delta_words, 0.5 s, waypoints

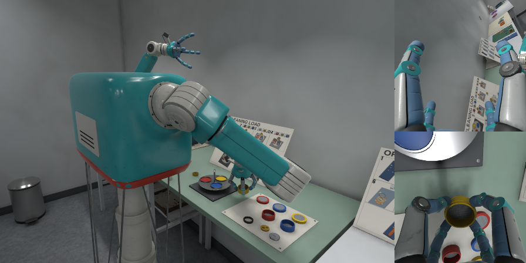R 193 477 887, 13 97 21, 98 -9 -17, 42, tips 0 -27 123, 28 0 123, 0 28 123, -28 0 123. L -29 -82 1180, 89 7 -46, -45 -5 -89, 126, tips 0 73 123, 73 0 123, 0 -73 123, -73 0 123. Base. Camera 532, 0 26 97, 100 0 0

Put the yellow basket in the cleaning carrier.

R left 43 up 36 away 118 tipnear 4 ccw 1 tipleft 5 close 15t500510496i486500495m500485495r514500495 L away 1 B500500500
